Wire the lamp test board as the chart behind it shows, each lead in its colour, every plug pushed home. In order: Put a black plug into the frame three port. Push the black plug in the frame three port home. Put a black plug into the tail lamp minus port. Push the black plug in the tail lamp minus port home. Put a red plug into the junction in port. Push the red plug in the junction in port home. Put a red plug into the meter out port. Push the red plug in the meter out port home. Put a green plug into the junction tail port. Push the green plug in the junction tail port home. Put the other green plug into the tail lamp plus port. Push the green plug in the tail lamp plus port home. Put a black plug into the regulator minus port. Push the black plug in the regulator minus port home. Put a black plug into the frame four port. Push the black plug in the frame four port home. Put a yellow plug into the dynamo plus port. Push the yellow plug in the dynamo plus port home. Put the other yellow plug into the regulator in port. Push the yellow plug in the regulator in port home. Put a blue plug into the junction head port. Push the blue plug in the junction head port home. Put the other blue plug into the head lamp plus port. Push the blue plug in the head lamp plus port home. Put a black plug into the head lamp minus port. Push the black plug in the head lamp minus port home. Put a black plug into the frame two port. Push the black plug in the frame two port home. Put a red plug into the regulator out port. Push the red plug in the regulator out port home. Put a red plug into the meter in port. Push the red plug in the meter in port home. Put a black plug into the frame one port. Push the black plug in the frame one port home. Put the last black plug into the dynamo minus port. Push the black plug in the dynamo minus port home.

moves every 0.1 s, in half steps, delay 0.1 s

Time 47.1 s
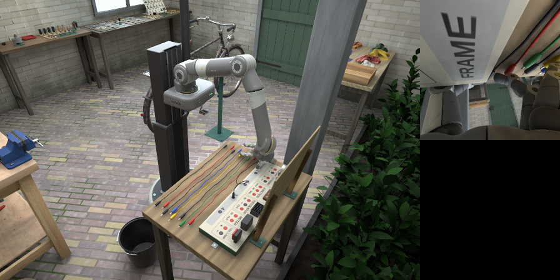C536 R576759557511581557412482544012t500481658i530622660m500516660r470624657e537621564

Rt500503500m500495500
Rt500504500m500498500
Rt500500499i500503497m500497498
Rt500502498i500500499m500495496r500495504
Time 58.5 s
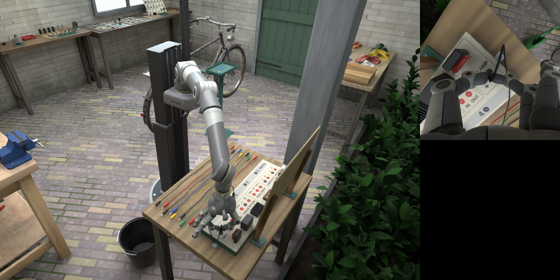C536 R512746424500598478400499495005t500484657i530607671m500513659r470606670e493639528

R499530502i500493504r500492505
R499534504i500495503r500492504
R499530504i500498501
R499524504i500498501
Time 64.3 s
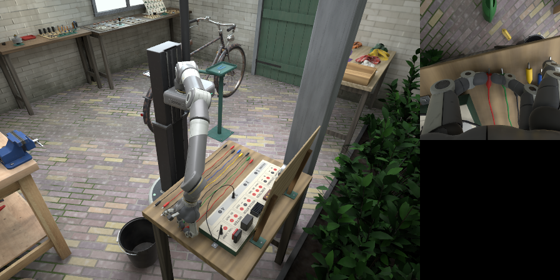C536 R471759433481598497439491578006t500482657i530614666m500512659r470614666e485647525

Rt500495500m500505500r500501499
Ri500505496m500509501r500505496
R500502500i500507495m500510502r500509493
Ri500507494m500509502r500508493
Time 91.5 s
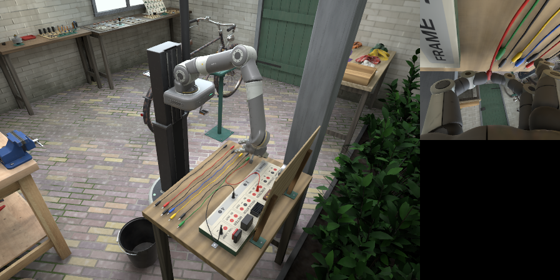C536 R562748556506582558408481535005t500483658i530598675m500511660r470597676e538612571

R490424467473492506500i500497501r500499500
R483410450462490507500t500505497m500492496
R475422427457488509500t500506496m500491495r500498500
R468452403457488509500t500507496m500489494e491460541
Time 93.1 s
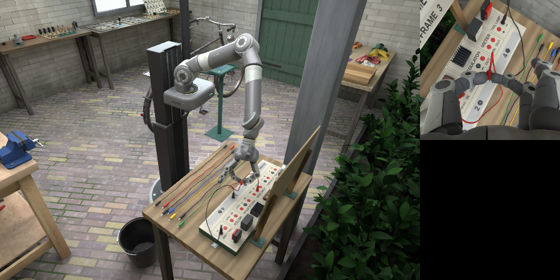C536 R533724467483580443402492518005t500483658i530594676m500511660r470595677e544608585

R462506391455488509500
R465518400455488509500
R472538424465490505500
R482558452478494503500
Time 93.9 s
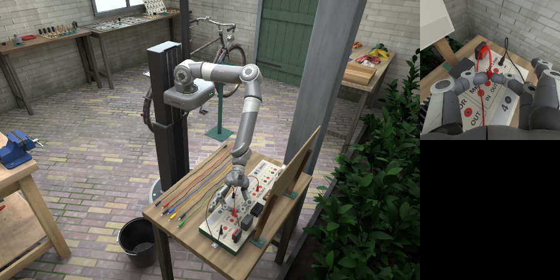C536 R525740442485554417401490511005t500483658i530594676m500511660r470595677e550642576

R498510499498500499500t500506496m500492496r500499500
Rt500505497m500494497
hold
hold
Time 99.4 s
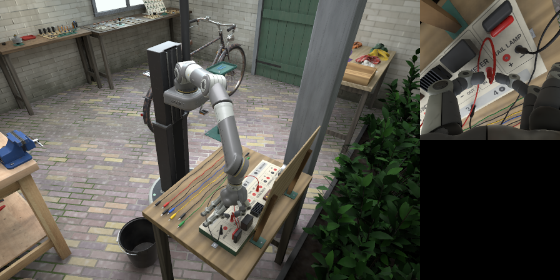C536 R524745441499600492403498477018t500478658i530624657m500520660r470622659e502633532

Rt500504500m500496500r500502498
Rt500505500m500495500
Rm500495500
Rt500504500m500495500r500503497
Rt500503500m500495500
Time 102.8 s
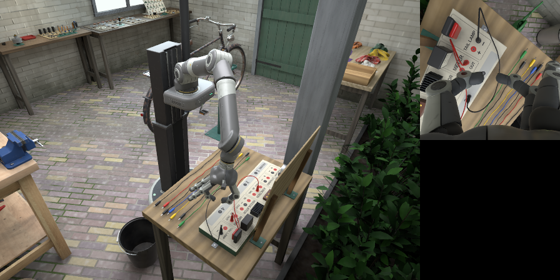C536 R504726445480596480404485523023t500476657i530618663m500522660r470621660e509610544

R406518491482548517500r500505496
R408522491482546517500i500505496
R419532491482544515500
R429544492482542515500r500501499
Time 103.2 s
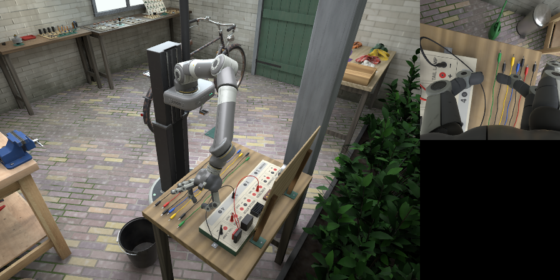C536 R485730443463590478418480554024t500475657i530618662m500522660r470624657e514616544

R441558494485538514500i500505496
R451568495486534512500i500504496
R459570495488528511500i500503497
R467562498491522510500
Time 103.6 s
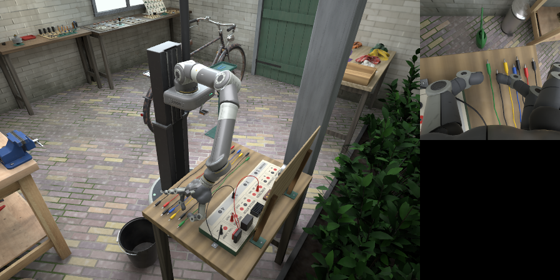C536 R473743442449584481439481577024t500475658i530623658m500522660r470625657e518634541

R479540500494514504500
R492516499497506501500
R498502499
hold
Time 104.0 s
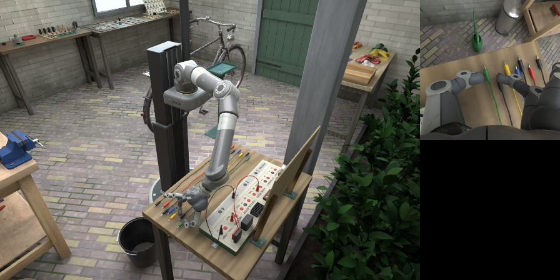C536 R469750441445582483447481583024t500475658i530625657m500522660r470625657e518645539

hold
hold
R502518501
R502538501498500499500
R500542500
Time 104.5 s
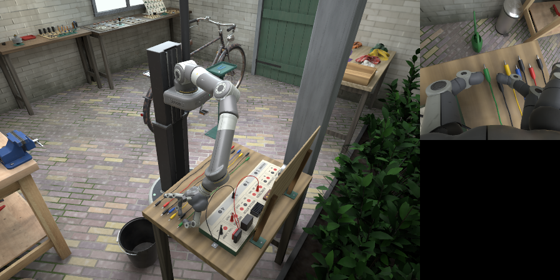C536 R469753441445582483447482583024t500475658i530625657m500522660r470625657e518648538

R500532500
R499518502
R500506500500500500500
hold
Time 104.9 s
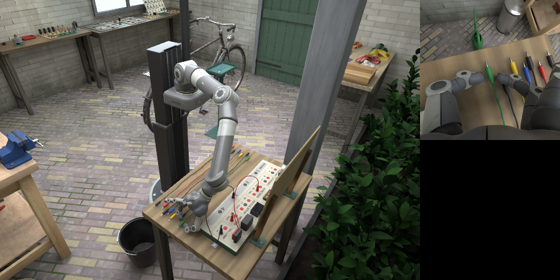C536 R469758441445581482447482583023t500476657i530625657m500522660r470625657e517651538

Rt500503501m500496500
Rt500504501m500495500
hold
Rt500503500m500495500
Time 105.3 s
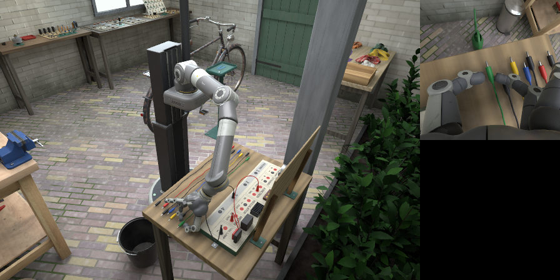C536 R469759441445582482447482583016t500479657i530625657m500518660r470625657e517652538

Rt500503500m500495500
Rt500503500m500495500
Rt500503500m500495500
Rt500503500m500501500
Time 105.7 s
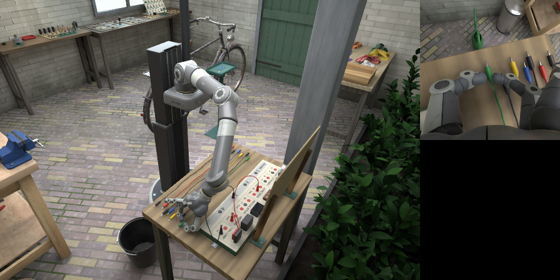C536 R469759441445582482447482583008t500482657i530625657m500513660r470625657e517652538

Rt500499500m500499500
R500502500t500501499i500497502m500495498r500497502
R500500500i500494505r500496504
R502490501t500502499i500494505m500495498r500494505
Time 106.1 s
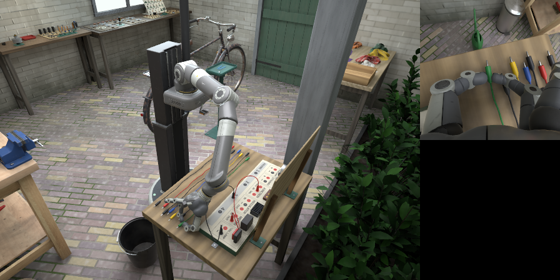C536 R469759441445582482447482583006t500483657i530622659m500511660r470622659e517652538

R503478503t500503499i500495504m500495498r500493506
R509468511t500504498i500493505m500495497r500493506
R515464519t500505498i500492506m500494497r500492506
R519462525i500492505r500492506
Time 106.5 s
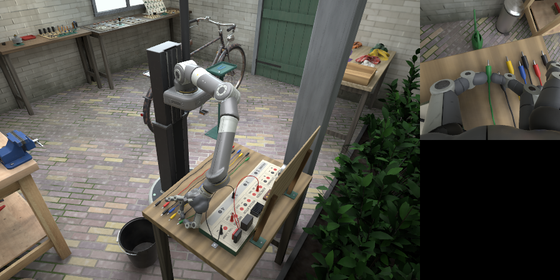C536 R471753444445582482447482583005t500483657i530614665m500511660r470615665e520646540

R517466525i500492505e521462519
R512478516i500492505r500494504e511478510
R504492506i500492505e503490505
R500498500i500492504
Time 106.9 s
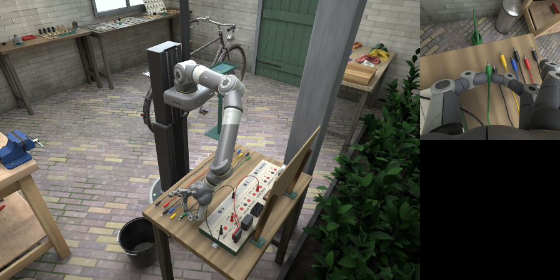C536 R474748447445582482447482583005t500483658i530606670m500511660r470608670e523640543

R500498500i500492504r500497502
Ri500493504
hold
R502496501501502498500
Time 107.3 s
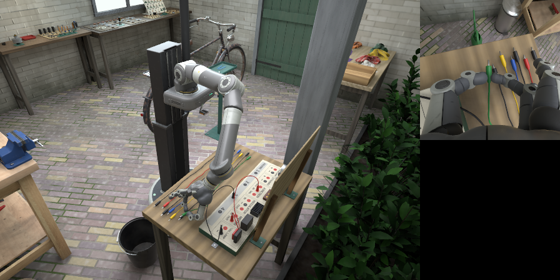C536 R474748447445581482447482583005t500483658i530597675m500511660r470605672e523640543

R510468503506504489500
R520436509512506477500
R537416516518508464500i500499500m500493497r500501499
R553416524521510456500
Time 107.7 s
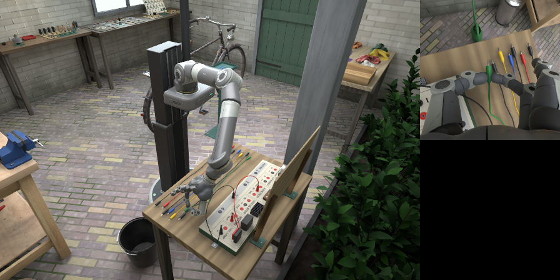C536 R479736449458590491448484584005t500483658i530595676m500511660r470604672e517626542

R572436530521512454500t500506497m500491496
R589462535524512453500t500507496m500490494r500498501
R601480539524512453500t500508496m500488494r500496502
R606490543524512453500t500509495m500487492
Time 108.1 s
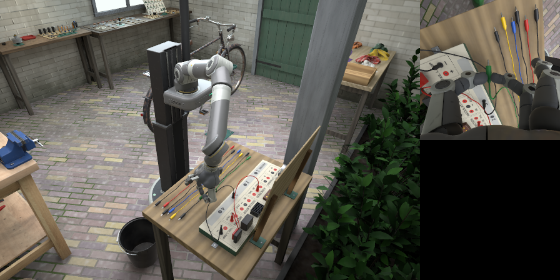C536 R498727457491599508450488586005t500483658i530594676m500511660r470603673e506615540

R607492545522512452500t500510494m500486491r500497502
R609494546522512452500r500497501
R609494546522510450500t500511494m500484491
R609496546522510450500
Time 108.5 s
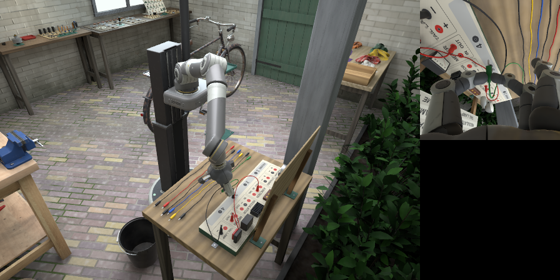C536 R522725468526594523454491588005t500483658i530594676m500511660r470599675e500613538

R607496545524512453500r500497501
R605498545524512453500r500496502e469518479
R594508541522512452500
R575524535520510458500
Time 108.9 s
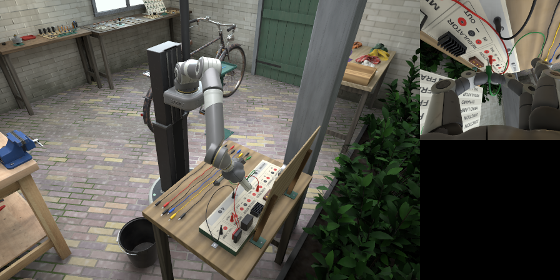C536 R545724477558575534459491591004t500484658i530594676m500511661r470596676e495616534

R555546524514508469500
R535562516508504482500
R516568509504502489500
R503562503502502492500
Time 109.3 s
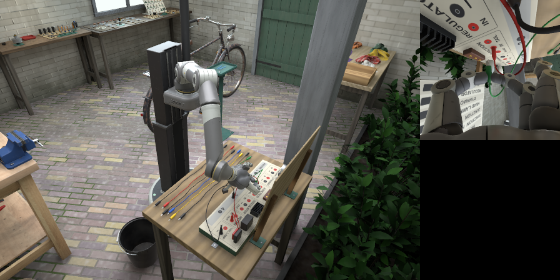C536 R554734481569562537460490591004t500484658i530594676m500511661r470595676e493626530

R500540500
R502518501501502498500t500509495m500485491
Rt500506497i500499500m500490495r500499500
Rt500505497m500491495
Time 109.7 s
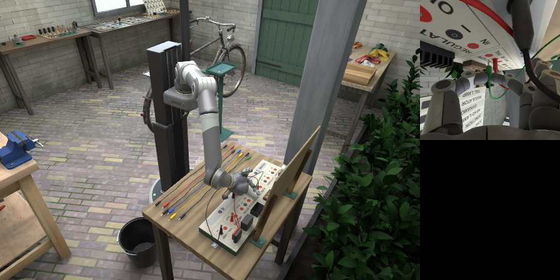C536 R554742481571560537461491592004t500483658i530594676m500511661r470594677e492634528

hold
Ri500501500
Rr500501500
hold
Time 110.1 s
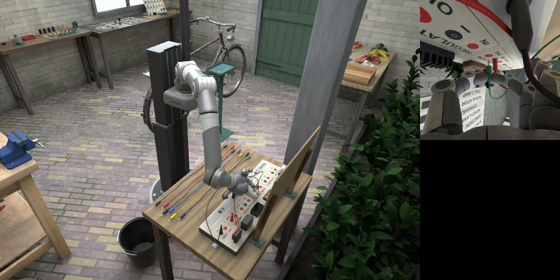C536 R554741481571560536461491592004t500483658i530594676m500511661r470594677e492634528

hold
hold
hold
R496504501502500494500
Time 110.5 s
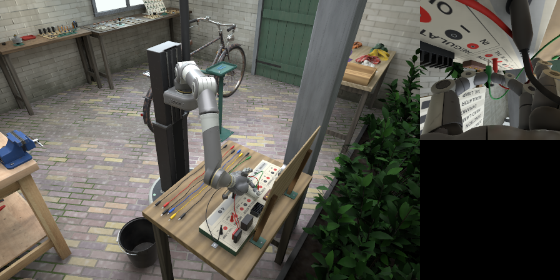C536 R554741481571560536461491592004t500483658i530595676m500511661r470595677e492634528

R494510500503500490500
R494512500502500492500t500506497
R498508499
R499508502
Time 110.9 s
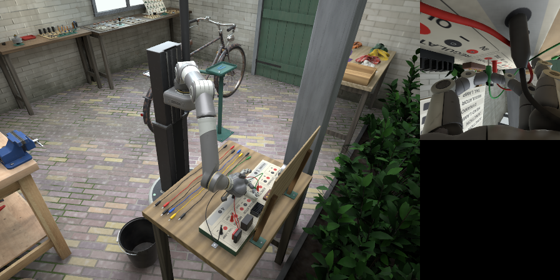C536 R553743481574556537461491591004t500483658i530595676m500511661r470595677e490637527

R500508500
R500506500
Rt500507496m500489494
Rt500508496m500488493
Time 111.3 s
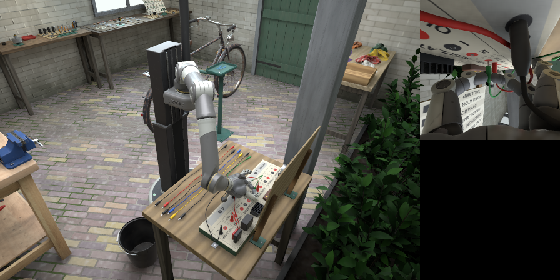C536 R553744481574556538461491591004t500483658i530595676m500511661r470595677e490639526

R500502500500500500500t500509495m500486492
Rt500510495m500485491
Rt500511494m500483490
hold
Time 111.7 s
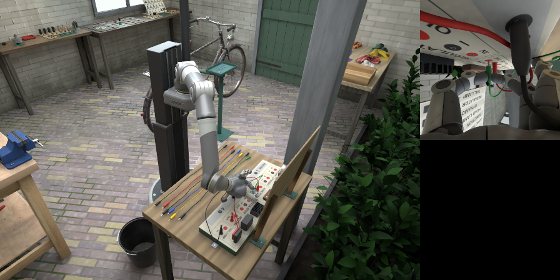C536 R553744481574556538461490591004t500484659i530595676m500511661r470595677e490639526

hold
hold
hold
hold
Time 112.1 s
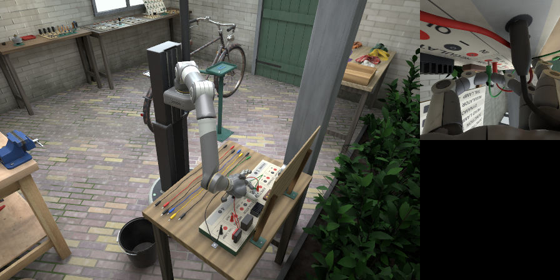C536 R553744481574556538461490591004t500484659i530595676m500511661r470595677e490639526

R499502502503500499500t500514491m500478485
R497502501505500497500t500515490m500477484
R497504501507500498500m500476484
R497504503507500498500
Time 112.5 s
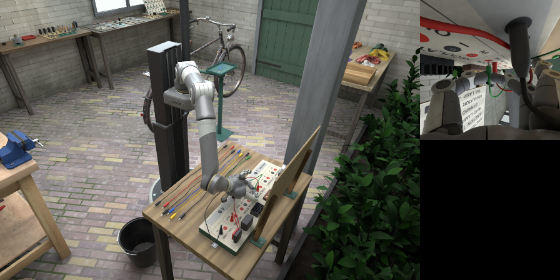C536 R553744481575554539461488591004t500484658i530595676m500511661r470595677e489641526

R497506503504500499500
R497508501
R499508502
R499510502
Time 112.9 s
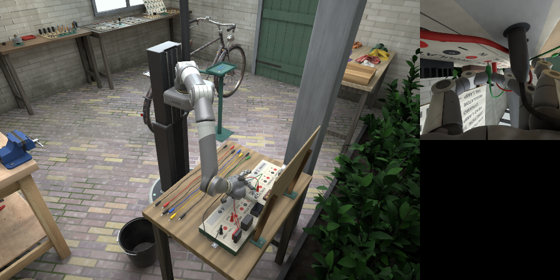C536 R553745481575553540461487591004t500484658i530595676m500511662r470595677e489643526

R499510502
R499510502
hold
R499508502500500500500
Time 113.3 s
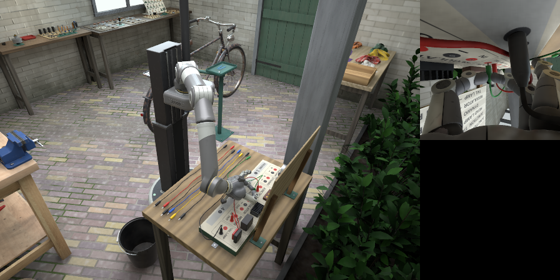C536 R553745481575553540461486591004t500484658i530595676m500511662r470595677e489644526

hold
hold
hold
hold
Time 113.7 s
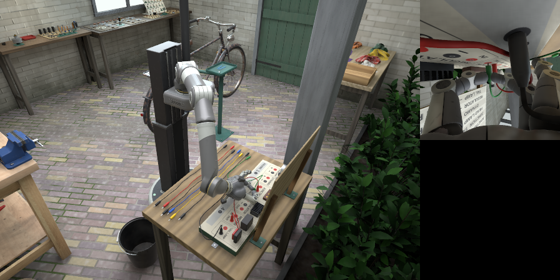C536 R553745481575553540461486591004t500484658i530595676m500511662r470595677e489644526

R499506504t500515491
R499504502t500511494i500507496m500483488r500508496
R499502502500500500500t500502497i500517491m500497494r500520488
R499500502499500502500t500495500i500523487m500507498r500521487
